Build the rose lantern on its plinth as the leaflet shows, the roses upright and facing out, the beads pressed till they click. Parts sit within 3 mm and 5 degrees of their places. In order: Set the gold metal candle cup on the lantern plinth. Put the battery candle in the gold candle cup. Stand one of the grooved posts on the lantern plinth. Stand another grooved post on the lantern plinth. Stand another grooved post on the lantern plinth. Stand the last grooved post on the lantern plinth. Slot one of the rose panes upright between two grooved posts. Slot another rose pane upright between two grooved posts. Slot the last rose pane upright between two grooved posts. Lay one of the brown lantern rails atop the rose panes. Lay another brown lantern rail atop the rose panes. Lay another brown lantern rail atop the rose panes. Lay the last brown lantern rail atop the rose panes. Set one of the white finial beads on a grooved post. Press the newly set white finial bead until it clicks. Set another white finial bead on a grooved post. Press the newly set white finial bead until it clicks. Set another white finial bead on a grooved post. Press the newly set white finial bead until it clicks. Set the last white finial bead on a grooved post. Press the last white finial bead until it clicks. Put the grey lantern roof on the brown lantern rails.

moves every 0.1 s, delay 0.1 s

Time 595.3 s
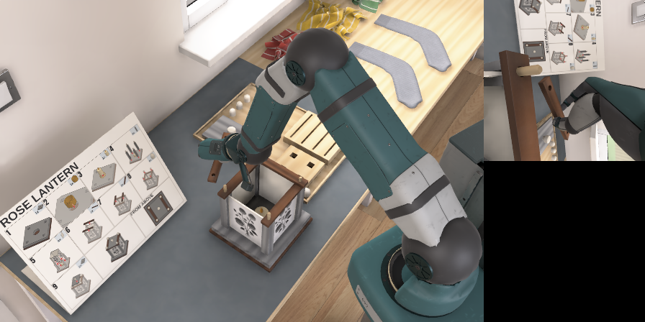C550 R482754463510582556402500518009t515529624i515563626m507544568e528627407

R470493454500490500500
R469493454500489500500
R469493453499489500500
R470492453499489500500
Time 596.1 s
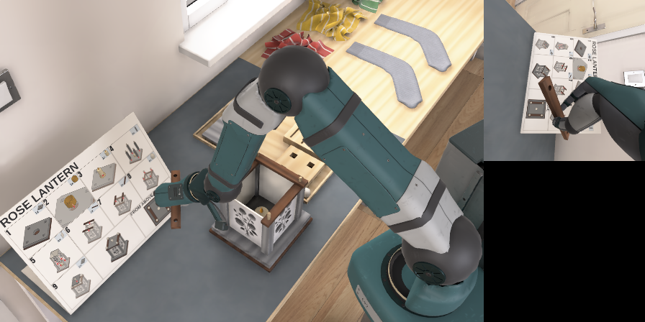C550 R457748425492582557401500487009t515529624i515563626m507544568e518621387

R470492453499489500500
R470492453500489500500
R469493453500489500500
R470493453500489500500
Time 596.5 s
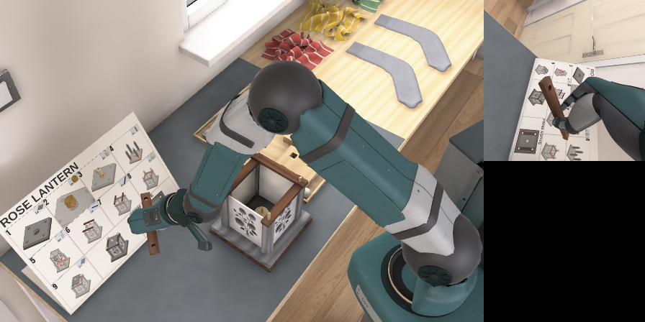C550 R445745406483582554404500471009t515529624i515563626m507544568e515619376

R470492453499490500500
R470492453499490500500
R470492452500490501500
R471493453500490501500
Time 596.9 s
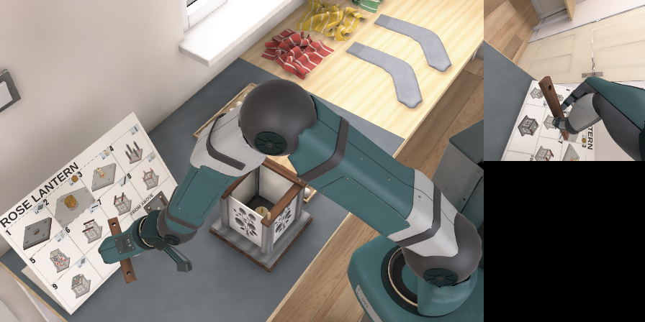C550 R432742387475582551410500457009t515529624i515563626m507544568e512619367

R472493456500491500500
R475494461500492500500
R482495471499495500500
R489497481499497500500
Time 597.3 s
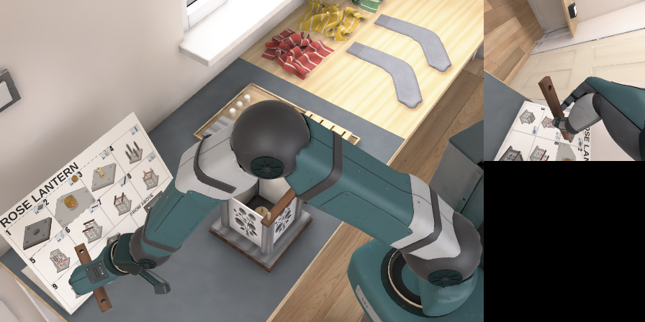C550 R422739372470582548415500448009t515529624i515563626m507544568e510621360

R495499490
hold
R500500498
hold
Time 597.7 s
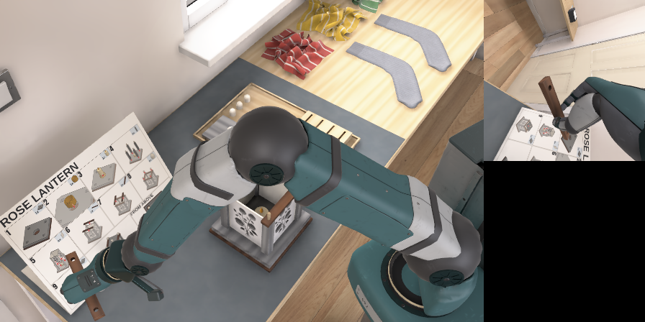C550 R421739369470583547415499447009t515529624i515563626m507544568e510621359

hold
hold
B500500504
B500500514
B500500528
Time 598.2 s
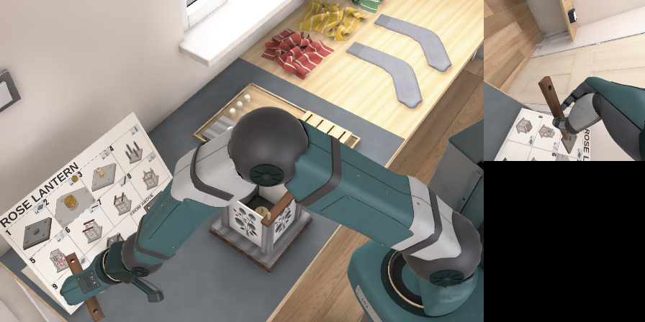C550 R421739367469583547416499446009t515529624i515563626m507544568e510621358

R500499499 B500500543
B500500556
R500500499 B500500566
R501500499 B500500572
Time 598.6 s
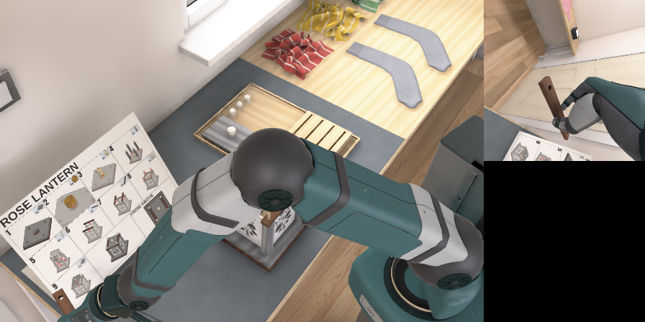C550 R422739341462583542425499434009t515529624i515563626m507544568e511621345

B500500575
B500500575
B500500572
B500500566
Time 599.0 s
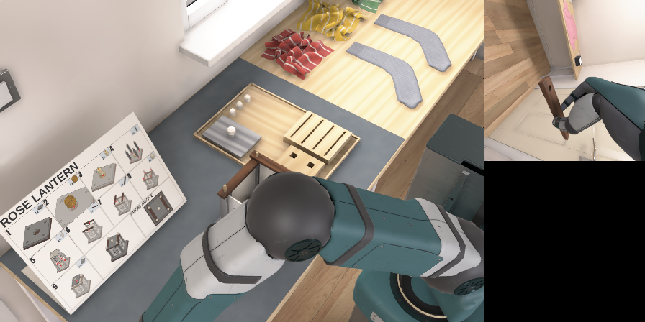C550 R431739305454583532441499419009t515529624i515563626m507544568e517621329

B500500555
B500500543
R499500500 B500500529
B500500514
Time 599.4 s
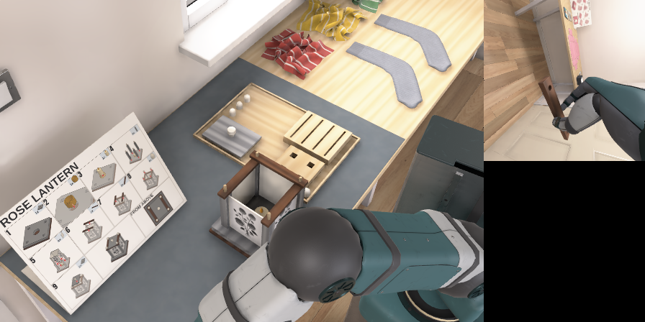C550 R439739285450583526453499412009t515529624i515563626m507544568e522621320

R499500501 B497500503
B491500498
B483500496
B475500494
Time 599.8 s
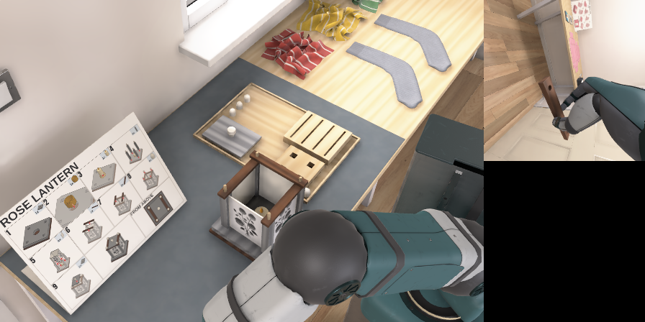C550 R441739288450583526453499412009t515529624i515563626m507544568e523621323

B467500493
B460500492
B453500491
B447501489
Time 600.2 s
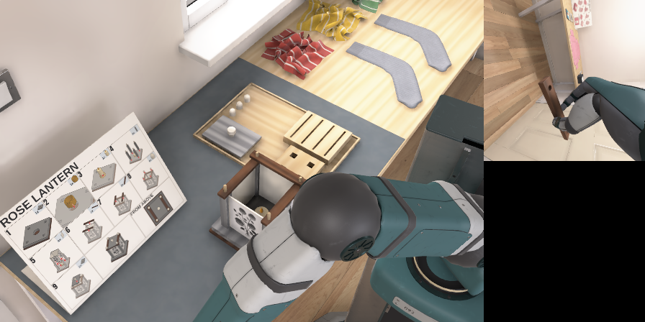C550 R447739305451583527451499413009t515529624i515563626m507544568e530621338

B441501488
B437501489
B433501489
B430501487
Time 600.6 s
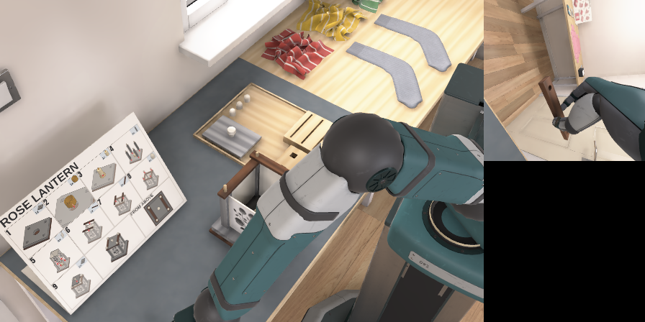C550 R458739333452583529448499415009t515529624i515563626m507544568e542621363

B427501487
B426501487
B425501486
B426501487
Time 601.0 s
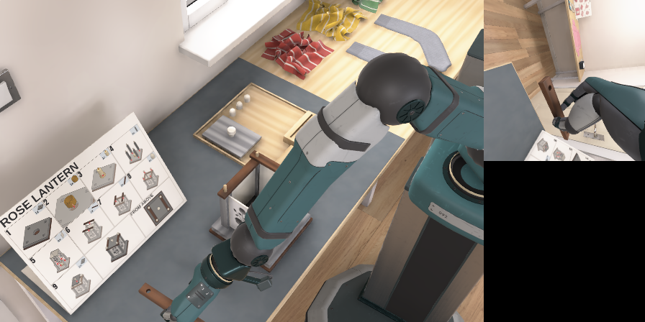C550 R472739365453583531445499417009t515529624i515563626m507544568e557621392

B427501487
B429501487
B432501487
B436501489
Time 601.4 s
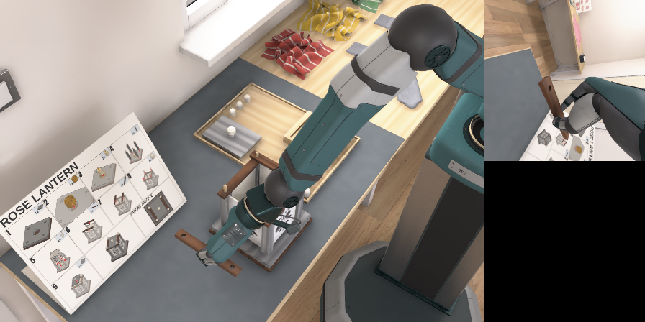C550 R486739396454583532441499419009t515529624i515563626m507544568e573621419

B441501490
B446501491
B452500492
B458500493
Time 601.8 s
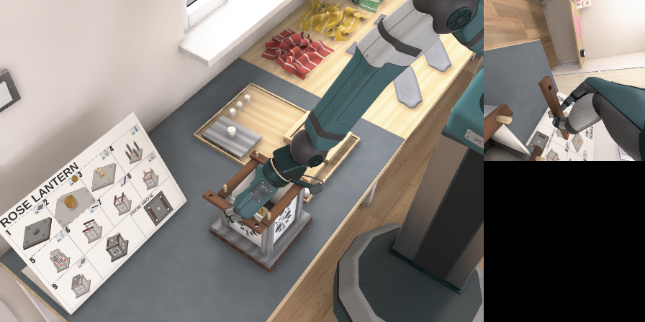C550 R499739419455583534439499421009t515529624i515563626m507544568e586621440

B466500493
B473500494
B481500497
B489500498
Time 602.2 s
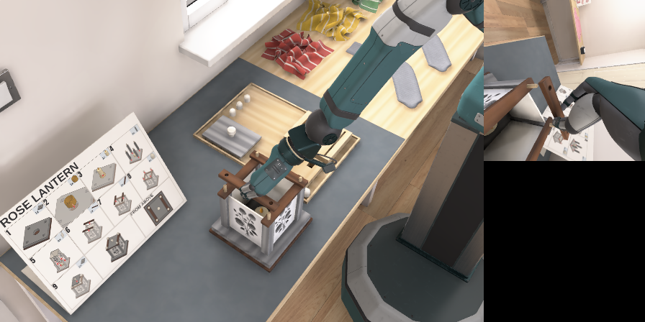C550 R505739431455583534438499422009t515529624i515563626m507544568e592621450

hold
hold
hold
hold
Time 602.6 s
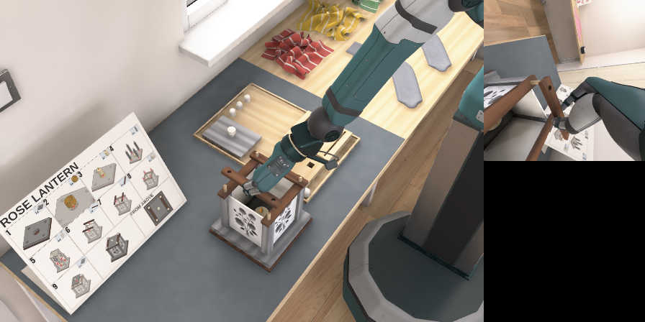C550 R506739431456583535438499422009t515529624i515563626m507544568e593621451

hold
hold
hold
R497501494500499500500
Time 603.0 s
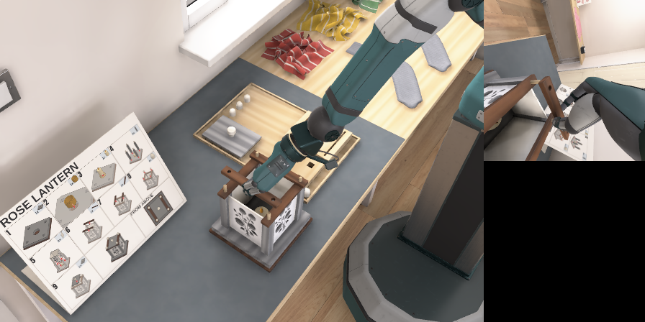C550 R506739432456583535438499422009t515529624i515563626m507544568e593621451

R494503489
R494508489499499501500
R495511493
R498508497
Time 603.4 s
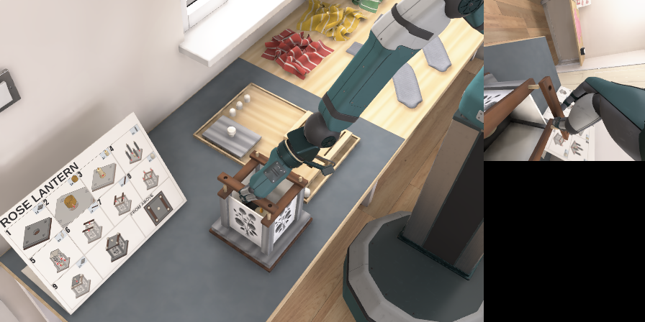C550 R503742428455583533439498421009t515529624i515563626m507544568e591624449

hold
R500500499
hold
hold
R501502500501499500500
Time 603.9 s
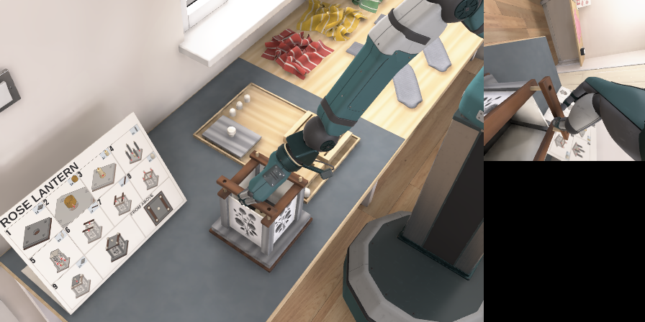C550 R503742427454583533439498421009t515529624i515563626m507544568e590625449

R501504500
R501506499
R500506500
R500506500
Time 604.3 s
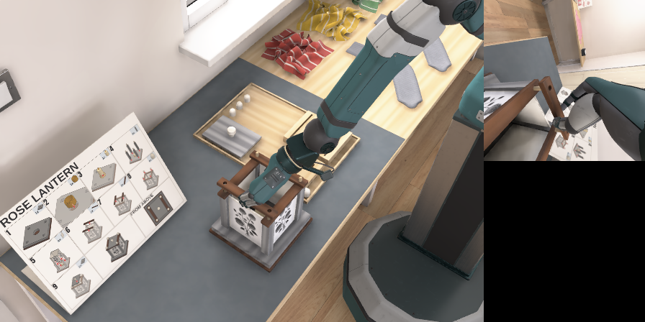C550 R503745427454582533440499420009t515529624i515563626m507544568e590626449

R500505500
hold
hold
hold
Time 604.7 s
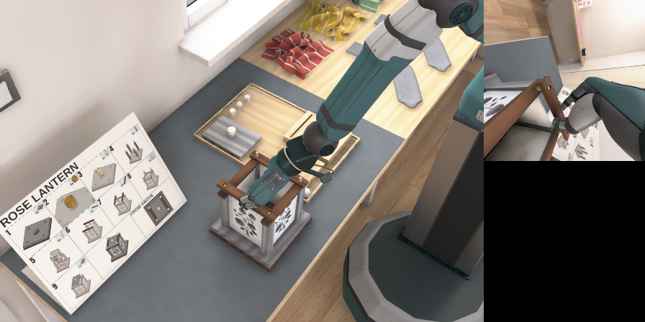C550 R503746427454582533440499420009t515529624i515563626m507544568e589627448

R501502500
R500504500
R500507501t501504500m500500501
R500508501
R500507500
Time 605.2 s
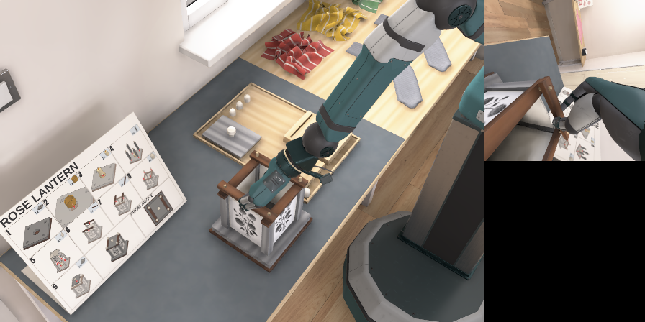C550 R503748428454582533440499420009t515529624i515562626m507544568e588629448

R500505500
hold
hold
hold
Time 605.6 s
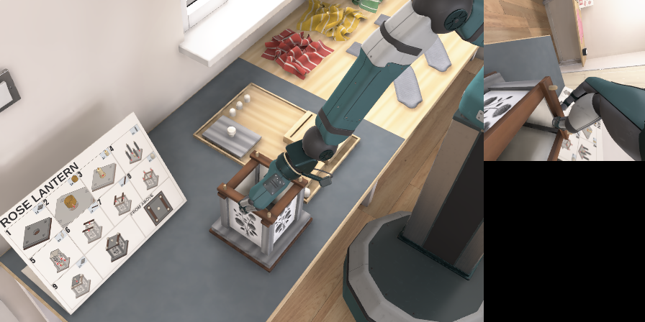C550 R503750428454582533440499420010t515529625i515563626m507544569e587630448

Rt500502500i500498500
Rt500499500i500499500
Rt500498500i500502500
Rt500496500i500504500
Rt500493500i500508500m500500501
Rt500495500m500500502
Rt500498499i500503499
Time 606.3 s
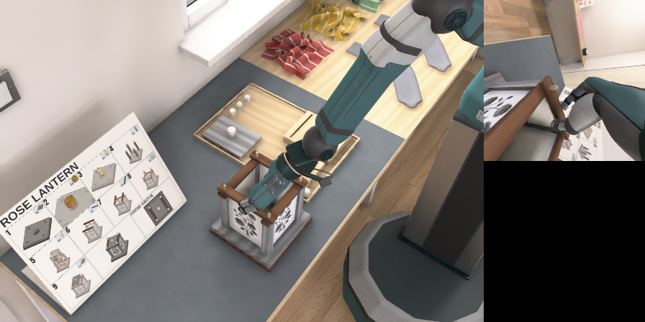C550 R503750428454582533440499420019t515523625i515570626m507544570e587630448

Rm499500502
Rm499500502
Rm500500502
Rm500500502
hold
Rm500500502
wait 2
R500494501
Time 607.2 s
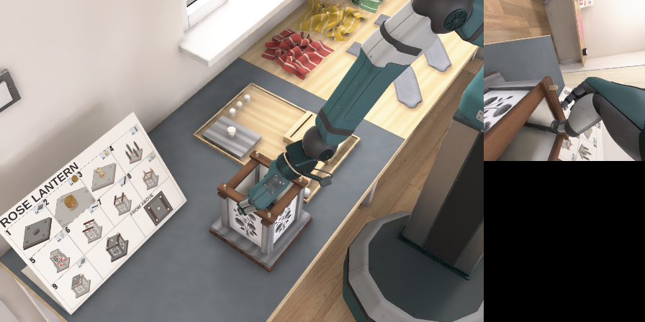C550 R503750428454582533440499420019t515523624i515571625m506544574e587630448

R499488505499502500500t500503500i500497500
R498484519497506498500i500498500m500500499
R496484534495511497500i500498500m500499500
R495489545494515496500t500502500i500498500m500500499
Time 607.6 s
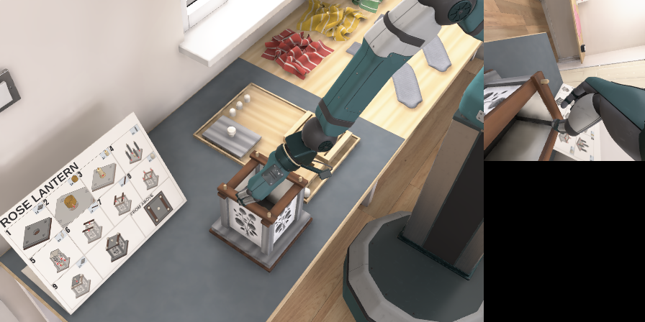C550 R503744435459584534433497426016t515526624i515569625m506544574e589626452

R494495551493516496500t500499500i500501500m500500501
R494499553493517496500t500502500i500498500m500500499
R493499554493517496500t500499500i500501500m500500501
R494499554493518497500t500502500i500497500m500500499
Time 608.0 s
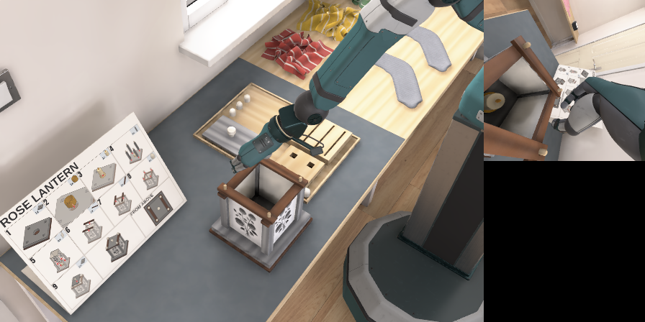C550 R501743456472590533417495444014t515526624i516568625m506543574e589624462

R494499555493518497500t500499500i499500500m500500501
R494499555493518497500
R494499554493517498500i500501500
R495500554493517498500
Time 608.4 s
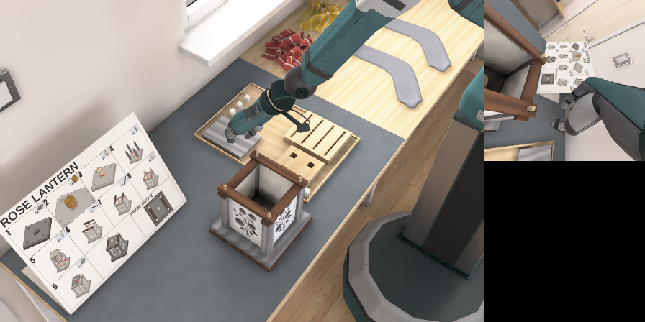C550 R498743478484594529405494468015t515526624i515568625m507543575e588625472

R495500555493518498500
R495500556492518498500
R495499556493518499500
R495499556493517499500
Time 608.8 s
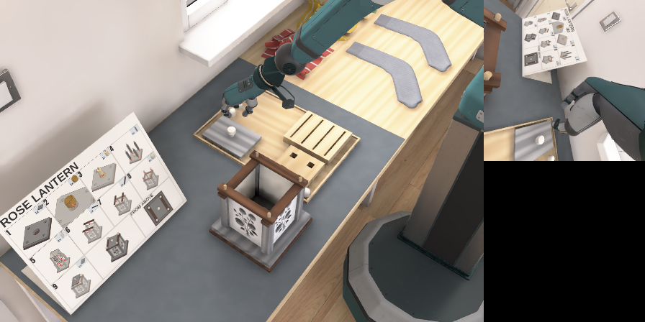C550 R496743500493598521400494494015t515526624i515568625m507543575e587628483

R495499556493517499500
R495499557493518499500
R496500557493518500500
R496501558493518500500
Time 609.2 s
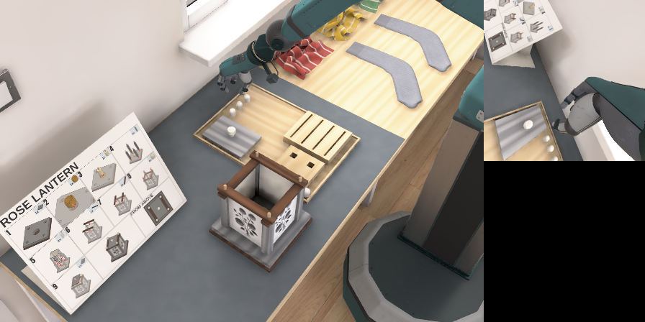C550 R494743522499599511402497520015t515526624i515568625m507543575e586634493

R496503557493517500500
R497511550494514500500
R498521540496511501500
R499529526497508501500
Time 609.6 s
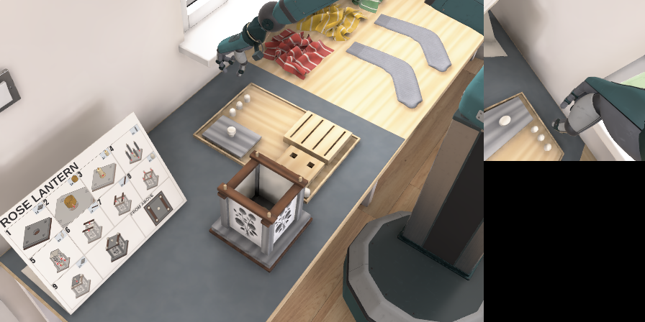C550 R492748542501600501409500540015t515526624i515568625m507543575e585645502

R499534515
R500536507500502500500
R500537502
R500537500
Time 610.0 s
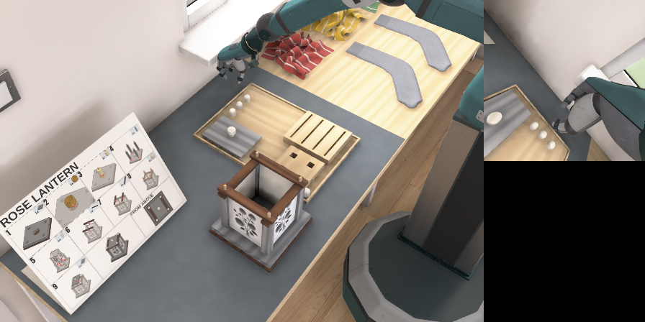C550 R491762546501600499410501544015t515526624i515568625m507543575e583658505

R501537500
R501537500
R500536500
R500529500
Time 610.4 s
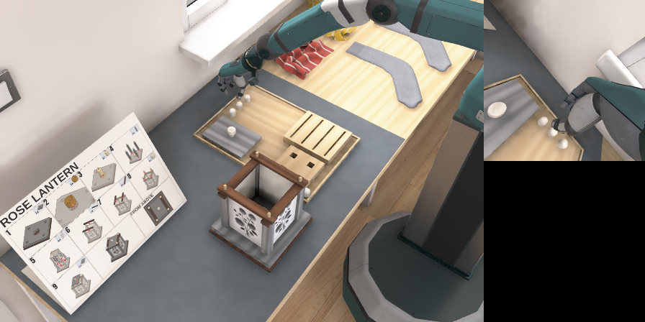C550 R492778546501600500410501544015t515526624i515568625m507543575e582671506

R500519499
R500509500
hold
hold
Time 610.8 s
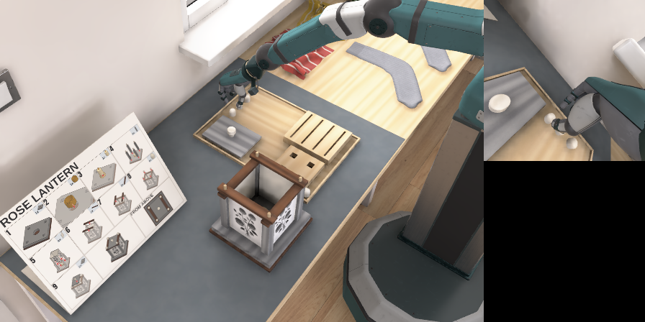C550 R492783546500600500410500544015t515526624i515568625m507543575e582677506

hold
R500502499
R500506499500500500500
R500511499
R500514500
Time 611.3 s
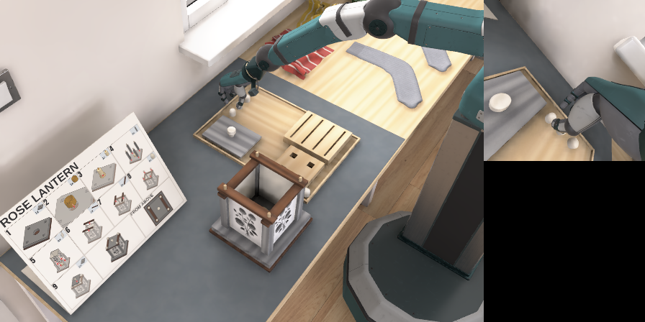C550 R492785546500600500410500544015t515526624i515568625m507543575e582679506

R500516499500500501500
R500514500t500504500i500496500
R500510500
R501507500t500504500i500496500
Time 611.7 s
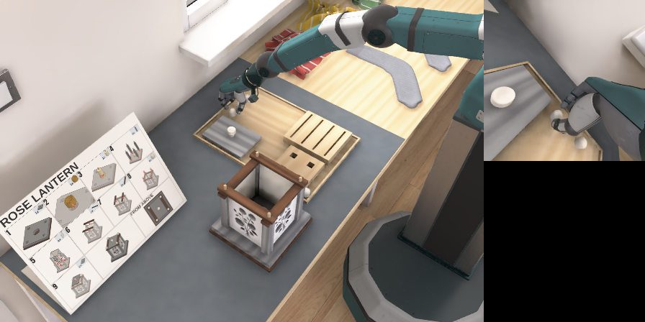C550 R491791546500600500410500544013t515527624i515566625m507543575e582685506

R500504500t500503500i500495500
Rt500503500
Rt500499500i500499500
Rt501504499i501496499m500500499
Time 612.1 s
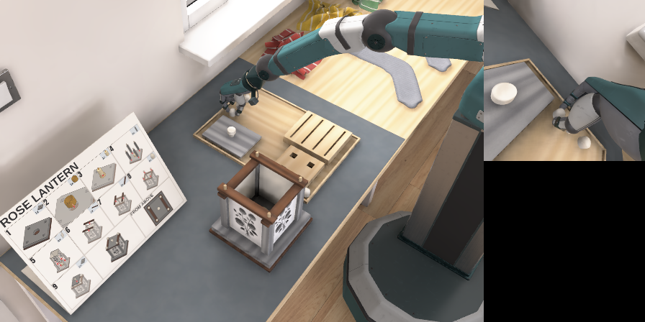C550 R491792546500600500410500544009t515530624i515563626m507543575e582686506

Rt501509497i501491497m500500497
Rt501511497i501489496
Rm500500497
Rt501511497i502490497m500500497
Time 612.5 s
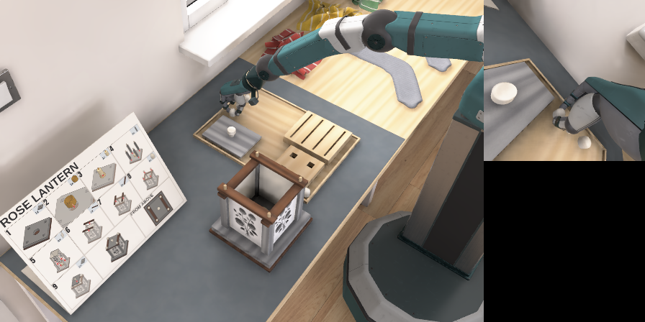C550 R492792546500600500410500544007t515530624i515561625m507544572e582687506

Rm500500497
Rm500500497
R500498500
R500493500m500500497
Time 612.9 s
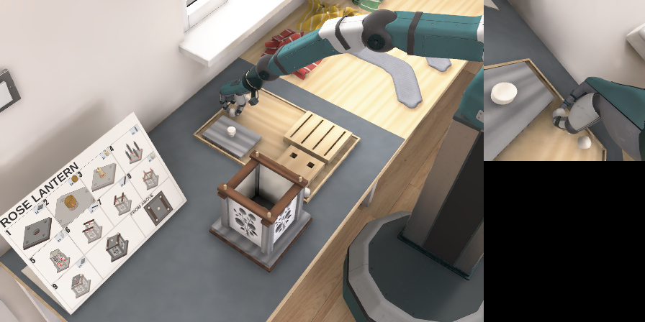C550 R492792546500600500410500544007t515531624i516562625m507544568e582686506

R500485499
R500471497m500500497
R500459493500499500500
R499452485500497500500i501491497m500501497
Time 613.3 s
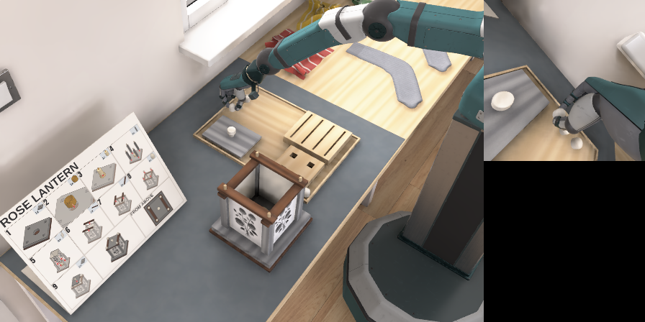C550 R491781545499600500410499544007t515531624i516562625m507544565e581673506

R499452475500496499500
R498457465500495499500t501510498
R497464457500494499500
R497473450500493499500
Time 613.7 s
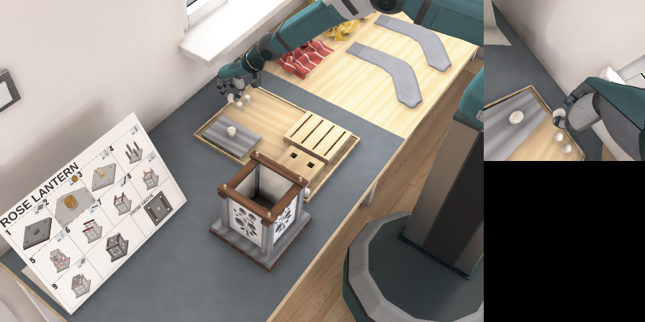C550 R491764532499600500407499537008t515531624i516562625m507545563e581653499

R497479446500492499500
R496485444500491499500
R496488443500491499500
R498490442499491500500
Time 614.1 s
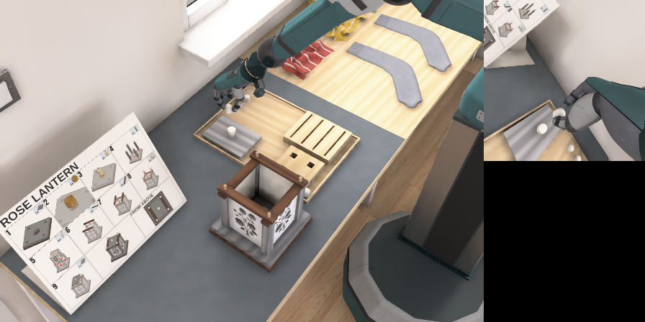C550 R490756509499600501403499525008t515531624i516562625m507545563e581643489

R500489442499491500500
R502489442500491500500
R504489442500491499500
R507489442499491499500
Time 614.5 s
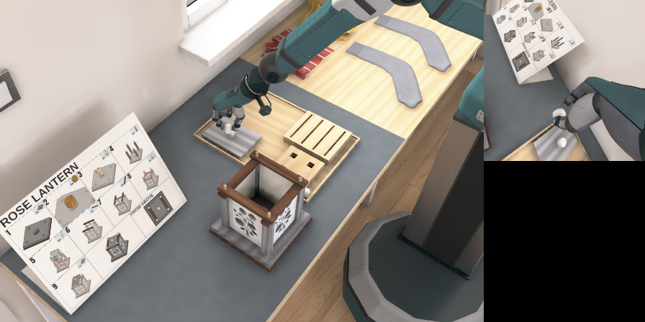C550 R491752486499600500401499512008t515531624i516562625m507545563e582637478

R509489443500491500500
R512489444500491500500
R514489444500491499500
R517489445500491499500
